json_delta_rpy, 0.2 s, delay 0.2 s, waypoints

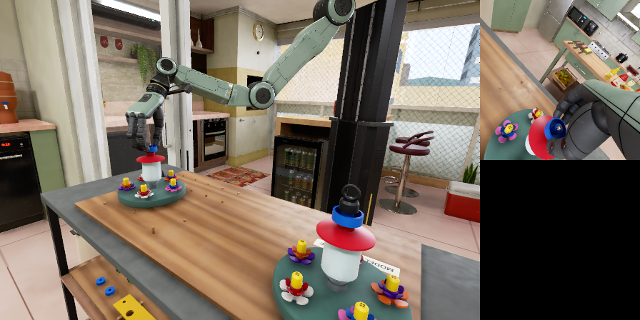R 745 30 186, 0 0 -100, 67 74 0, 37, tips 19 27 149, 31 83 150, 8 84 150, -13 51 67. Base. Camera 725 826 345, -33 -91 -26, -94 33 3

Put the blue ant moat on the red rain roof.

{"arm": {"position": {"x": 0.1, "y": 0.0, "z": -4.1}, "rotation": {"roll": 0.1, "pitch": -0.5, "yaw": 0.0}, "grip": 0.20, "thumb": {"thumb_x": 0.9, "thumb_y": 9.9, "thumb_z": -1.9}, "index": {"index_x": -0.7, "index_y": -5.5, "index_z": -1.2}, "middle": {"middle_x": 0.0, "middle_y": -4.6, "middle_z": -1.3}, "ring": {"ring_x": 0.0, "ring_y": -0.8, "ring_z": 0.5}}, "base": {"forward": 0.1, "left": 0.0, "turn_left": 0.0}}
